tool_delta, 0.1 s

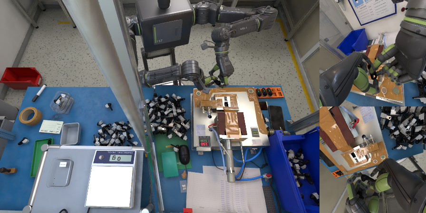R 244 767 484, 84 35 41, -31 94 -16, 5, tips 15 32 124, 16 62 125, 6 43 72, -10 41 64, -21 38 58. L 258 778 481, -18 96 -23, -49 11 86, 34, tips 16 -13 111, 16 -80 112, 7 -45 64, -10 -42 57, -21 -41 52. Base. Camera 1014, -3 91 41, 100 3 0

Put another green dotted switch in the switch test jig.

R499501476500499499501t500500500i500500500m500501502r500500501l500500500 L500500500500500500485t500496499i500503500m500500501r500500500l500500500 B500500500
